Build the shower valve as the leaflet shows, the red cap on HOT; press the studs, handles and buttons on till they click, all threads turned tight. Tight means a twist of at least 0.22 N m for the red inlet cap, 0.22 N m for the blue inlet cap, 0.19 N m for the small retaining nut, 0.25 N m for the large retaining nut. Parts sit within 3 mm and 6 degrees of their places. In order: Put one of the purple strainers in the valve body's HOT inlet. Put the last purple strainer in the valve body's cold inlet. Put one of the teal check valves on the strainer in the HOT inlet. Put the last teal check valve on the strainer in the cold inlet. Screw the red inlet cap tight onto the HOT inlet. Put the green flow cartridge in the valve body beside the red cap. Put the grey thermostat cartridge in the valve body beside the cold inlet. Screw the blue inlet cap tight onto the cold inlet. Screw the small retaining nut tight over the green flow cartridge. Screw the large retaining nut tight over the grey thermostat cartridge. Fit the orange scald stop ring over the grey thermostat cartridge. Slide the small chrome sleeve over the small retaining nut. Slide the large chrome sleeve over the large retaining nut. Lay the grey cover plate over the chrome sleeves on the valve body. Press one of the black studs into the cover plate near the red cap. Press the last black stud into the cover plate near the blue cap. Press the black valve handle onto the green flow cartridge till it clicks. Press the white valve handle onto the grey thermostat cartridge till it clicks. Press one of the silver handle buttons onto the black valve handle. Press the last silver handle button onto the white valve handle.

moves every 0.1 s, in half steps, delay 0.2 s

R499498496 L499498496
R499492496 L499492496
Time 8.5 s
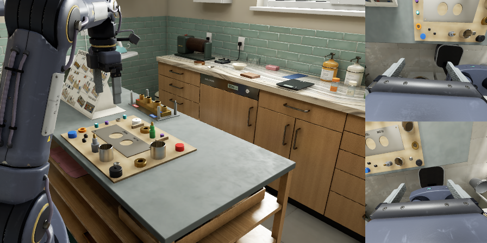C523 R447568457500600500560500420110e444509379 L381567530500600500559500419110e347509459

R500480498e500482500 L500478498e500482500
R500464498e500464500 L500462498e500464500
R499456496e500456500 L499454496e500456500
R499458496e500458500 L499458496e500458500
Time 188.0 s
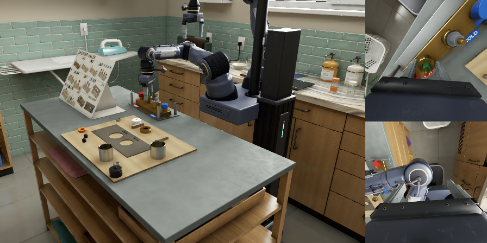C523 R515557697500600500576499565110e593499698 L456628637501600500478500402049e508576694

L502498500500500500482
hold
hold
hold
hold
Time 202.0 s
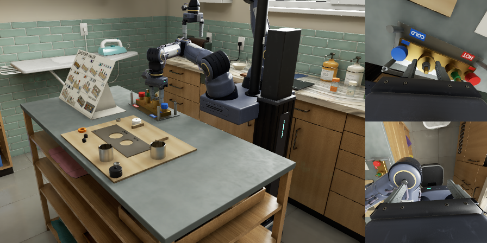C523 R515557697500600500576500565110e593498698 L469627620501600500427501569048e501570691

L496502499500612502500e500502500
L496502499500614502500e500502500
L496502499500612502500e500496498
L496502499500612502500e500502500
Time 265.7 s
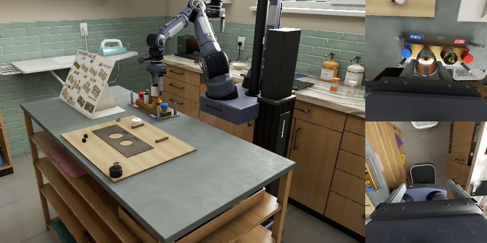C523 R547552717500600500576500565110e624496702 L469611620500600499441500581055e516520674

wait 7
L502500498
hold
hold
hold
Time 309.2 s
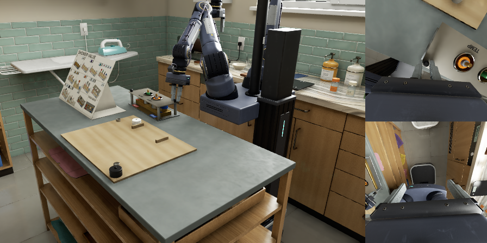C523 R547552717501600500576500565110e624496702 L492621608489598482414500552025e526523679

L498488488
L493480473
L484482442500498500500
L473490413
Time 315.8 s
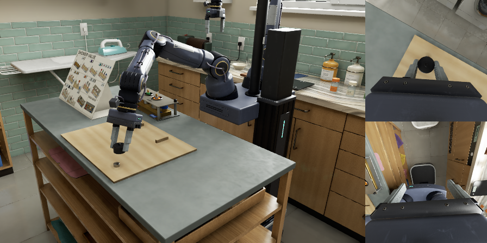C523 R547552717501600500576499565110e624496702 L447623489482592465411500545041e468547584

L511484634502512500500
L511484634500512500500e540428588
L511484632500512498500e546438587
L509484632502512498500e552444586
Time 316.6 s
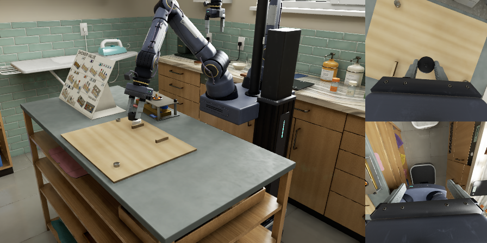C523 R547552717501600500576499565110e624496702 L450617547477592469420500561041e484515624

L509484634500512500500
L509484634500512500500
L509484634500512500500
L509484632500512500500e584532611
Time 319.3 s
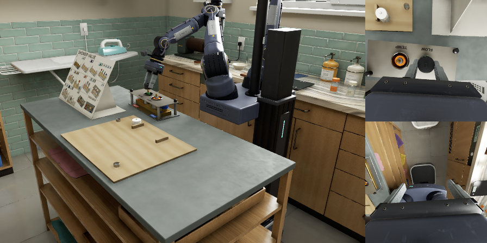C523 R547552717500600500576500565110e624496702 L456612636469592477441500581041e537527684

L502510500e497510507
L502510500
L502508498
L502508498
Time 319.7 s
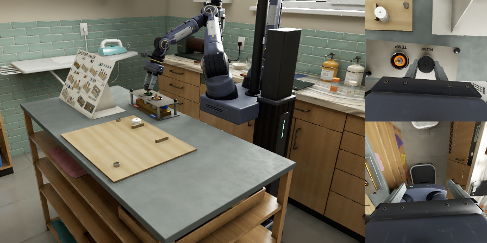C523 R547552717500600500576500565110e624496702 L456614636469592477441500581041e536528685

L502508498
L502510498
L502510498
L502508498
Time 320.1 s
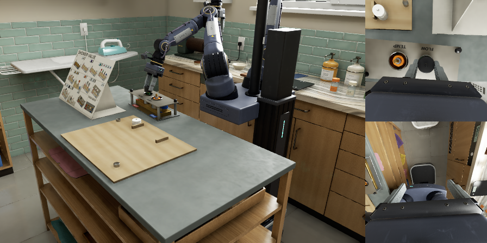C523 R547552717500600500576500565110e624496702 L456616636469592477441500581041e535529685

L502508498
L502512498
L502516498
L502520498
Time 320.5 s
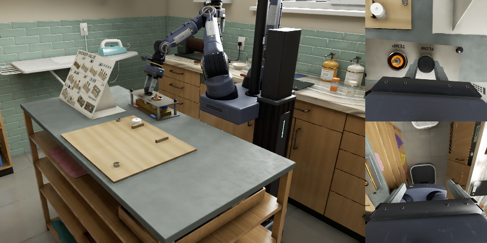C523 R547552717500600500576500565110e624496702 L456617636468592477441500581041e534529685

L502522498500500498500
L502524498
L502500498
L502500498502500498500
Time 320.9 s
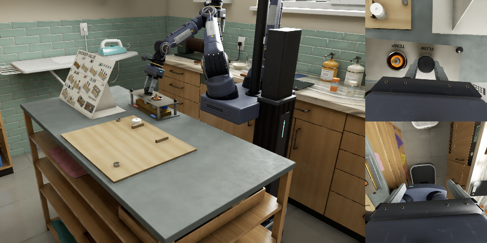C523 R547552717500600500576500565110e624496702 L455618636467592477441499581041e534529685

hold
hold
hold
hold
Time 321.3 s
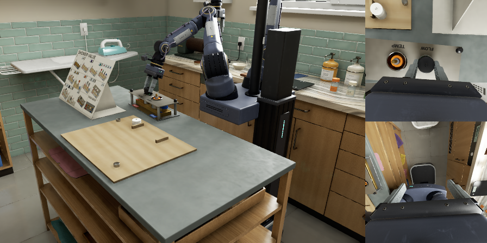C523 R547552717501600500576500565110e624496702 L455618636468592477441500581041e535529685

L502498498500500498500
L502494498
hold
hold
L502498498500500500500
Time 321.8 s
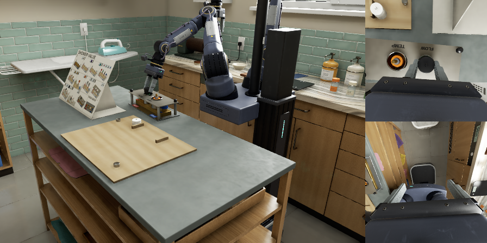C523 R547552717501600500576500565110e624496702 L455618636469592477441500581041e535529685

hold
R502500498
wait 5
L502498498500500500510
hold
hold
hold
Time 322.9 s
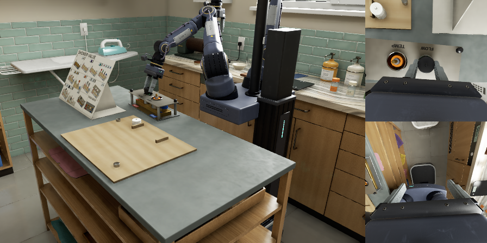C523 R547552717500600500576500565110e624496702 L455618636468592477441500581041e534528685

hold
L500492500
L502478500
L501460492501512496500
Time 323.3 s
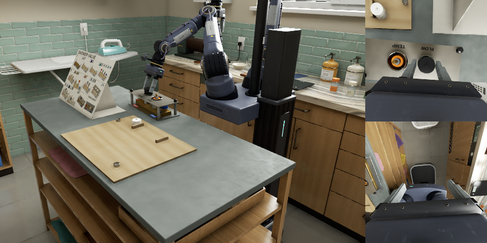C523 R547552717500600500576500565110e624496702 L456617636468592477441500581051e534528684

L493444481505532493500
L487458458506546489500
L480488430506552487500
L479510412504554485500
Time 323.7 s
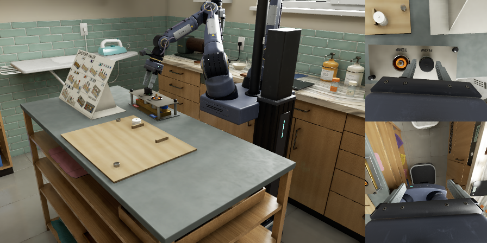C523 R547552717500600500576500565110e624496702 L455610634469593482450500587051e535521679

L484516409502554487503e413446373
L492516408502554487500
L498516405500554486504
L498516407498552486500
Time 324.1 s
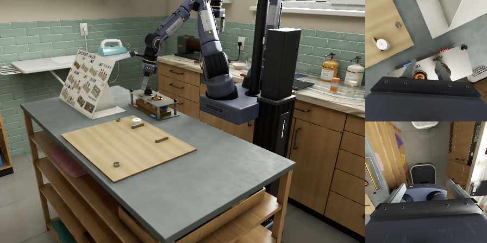C523 R547552717500600500576500565110e624496702 L451610618475597497488500599051e518505653

L498516407496552487504
L498516407494552487500
L499516403494552487500e444524447
L500520409492552487500e441532464
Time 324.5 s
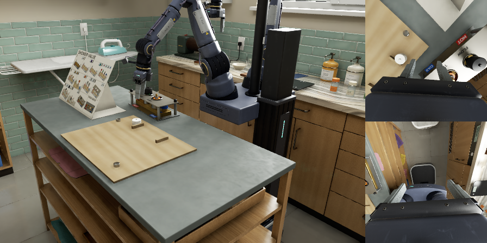C523 R547552717500600500576500565110e624496702 L450614598486599504527500596055e504502628

L502526416492554487500e442536472
L502528439492544491500e452530480
L503526469495526495500
L505518491496512499500
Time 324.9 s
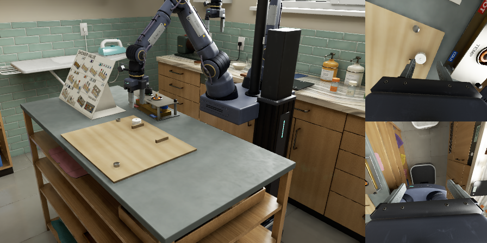C523 R547552717500600500576500565110e624496702 L449619578497600503563500578055e492508618

L504506499498504500500
hold
hold
hold
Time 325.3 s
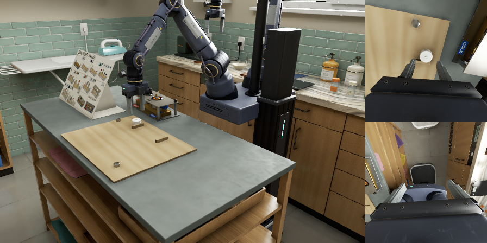C523 R547552717501600500576499565110e624496702 L449623575500600500573500569055e488511617

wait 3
L502496500
hold
hold
L504500499
L504506501
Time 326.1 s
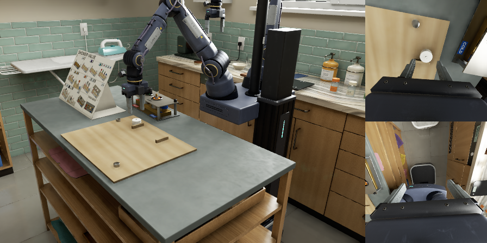C523 R547552717501600500576499565110e624496702 L449623575500600500572500569055e488511617

L502514502
L502530502
L502542500
L502548500
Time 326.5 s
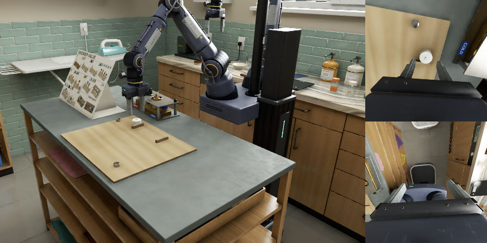C523 R547552717501600500576499565110e624496702 L449625575500600500573500569055e487512617

L502546500
L502534500
L502520500
L504510499
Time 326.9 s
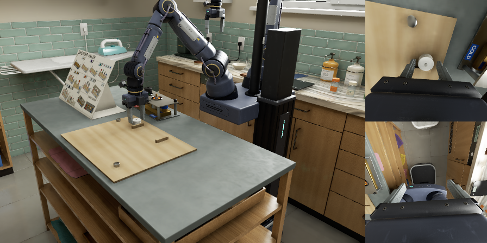C523 R547552717501600500576499565110e624496702 L449635575500600500572500569055e481517616

hold
hold
L502496500500500500476
hold
hold
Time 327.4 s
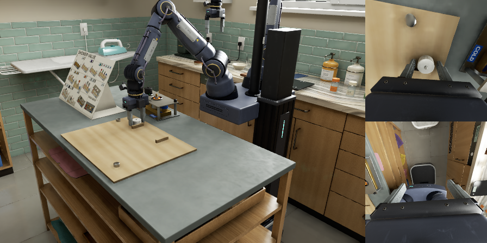C523 R547552717501600500576499565110e624496702 L449638575500600500572500569055e479519615

hold
hold
hold
hold
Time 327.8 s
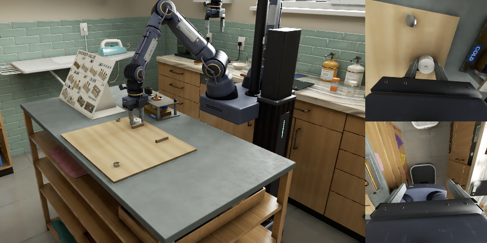C523 R547552717501600500576499565110e624496702 L449637575500600500572500569041e479519615

hold
L502486500500496502500
L505470503500488502500e515486516
L511448518500464500500e530472533
L519434539500444500500e549460546
L529434562500434500500e561456558
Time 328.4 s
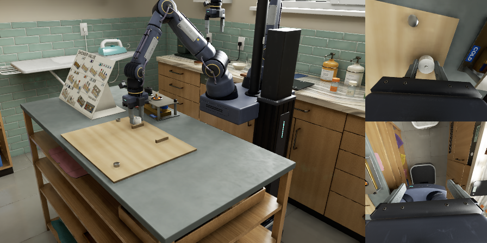C523 R547552716501600500576499565110e624496702 L449635575499600500570500572041e480517617

L538444579500432498500e567462570
L542450590500430498500e571470583
L545458594500432498500e569484594
L545460596502432500500e572496607
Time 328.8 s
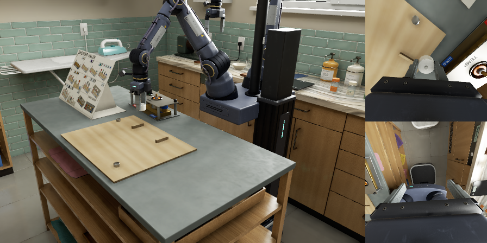C523 R547552717501600500576499565110e624496702 L454621587499600499530501596041e493508629

L545462596502432500500
L542468590500432500500
L538480579500434500500
L525500550502448500500
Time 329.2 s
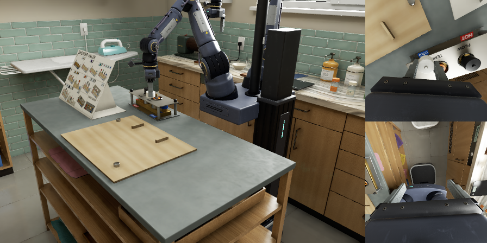C523 R547552717501600500576499565110e624496702 L463613608500600499479501598041e509507651

L512514524502462500500
L505512505502482498500
L502504500
L502500500500500500500
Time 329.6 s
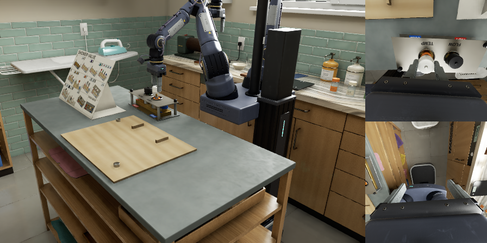C523 R547552717500600500576500565110e624496702 L469612620500600499443500582041e518512665

hold
hold
L500498498
hold
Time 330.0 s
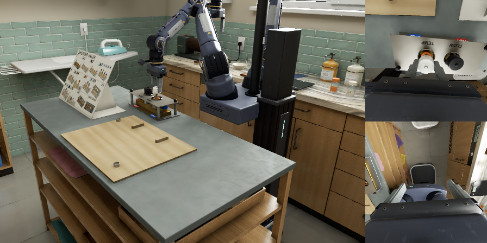C523 R547552717500600500576500565110e624496702 L469612620500600499441501581041e517513666

hold
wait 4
L502500498
hold
hold
